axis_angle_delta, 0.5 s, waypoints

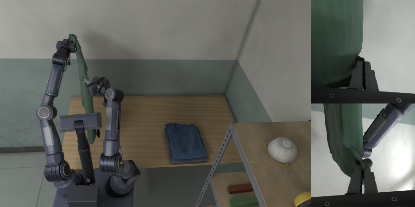R 331 32 724, 69 70 -18, -71 70 0, 4. L 739 193 722, 99 -10 5, 10 99 0, 3. Base. Camera -730 -224 1603, 71 -8 -70, -3 -100 8

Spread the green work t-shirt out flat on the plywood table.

right position: 0.0 0.0 0.0; rotation: 0.16 -0.81 -0.56 0.8; gripper: 0.0
left position: 0.1 0.0 0.0; rotation: 0.44 -0.89 -0.10 0.5; gripper: 0.0
base: 0.0 0.0 0.0
